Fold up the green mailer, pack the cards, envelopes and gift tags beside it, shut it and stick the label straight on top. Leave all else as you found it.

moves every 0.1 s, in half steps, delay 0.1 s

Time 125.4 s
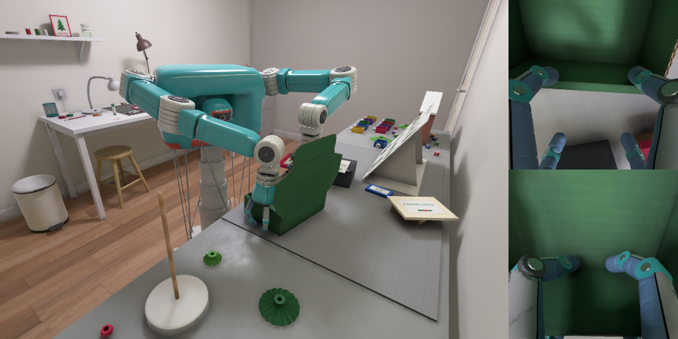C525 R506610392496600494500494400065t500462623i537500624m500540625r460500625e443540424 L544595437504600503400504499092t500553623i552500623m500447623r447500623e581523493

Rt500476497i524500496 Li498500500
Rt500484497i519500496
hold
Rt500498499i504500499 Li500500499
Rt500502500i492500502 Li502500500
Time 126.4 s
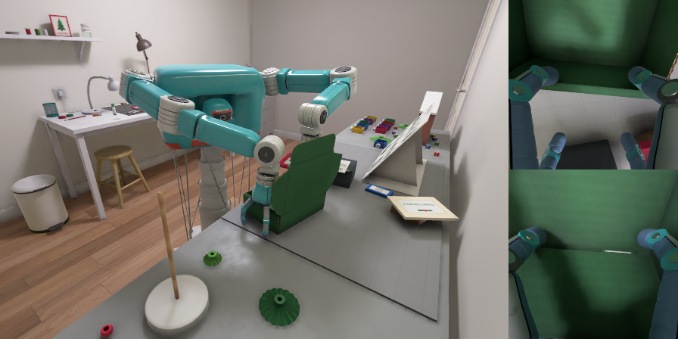C525 R506610393496600494501494400104t500436622i561500622m500554623r446500623e443541424 L544596437504600503400504499092t500553623i552500623m500447623r447500623e581524493

R497496498m500490500r510500500
Rt500513501i489500501m500492500r507500500
Rt500511500i490500499m500493499r507500499
Rt500510500i490500499m500494499r507500499
Rt500510499i490500499m500493499r507500499
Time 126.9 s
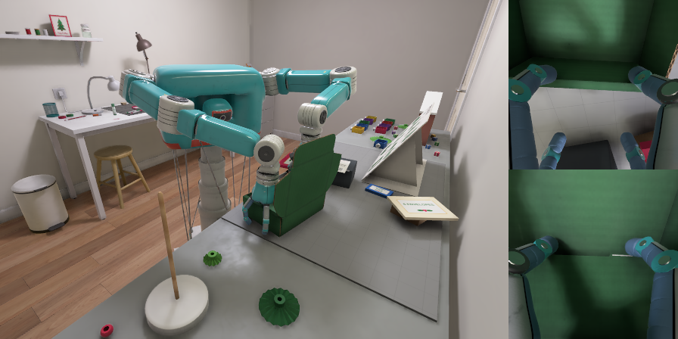C525 R506610393496600494500494400076t500450623i546500624m500540623r460500623e443540424 L544596437504600503400504500092t500553623i555500623m500447623r447500623e581524493

Rt500510499i490500499m500493499r507500499 Li497500500
Rt500510499i490500499m500492499r508500499
Rt500509499i491500499m500493499 Li496500500
Rt500509499i491500498m500493499r507500499 L501498503
Rt500508499i491500498m500493499r507500499 Li496500500
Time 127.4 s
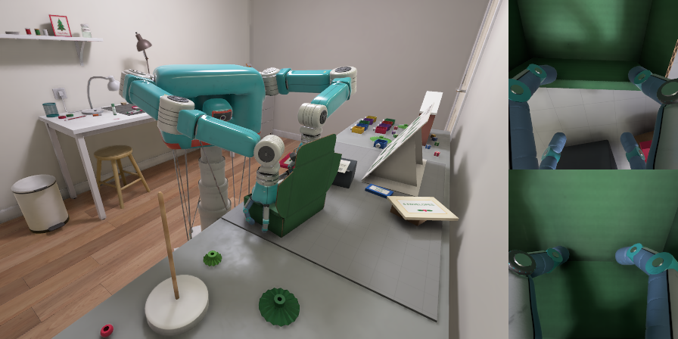C525 R506610393496600494501494400055t500462622i536500622m500530621r469500622e443540424 L544596437504600503400504500092t500553623i554500623m500447623r447500623e581524493

Rt500507499i491500498m500494499r507500499
Rt500506499i492500499m500494499r506500499
Rt500506499m500495499r505500499 Li496500500
Rt500505500i494500500m500495500r505500500
Rt500504500r503500500
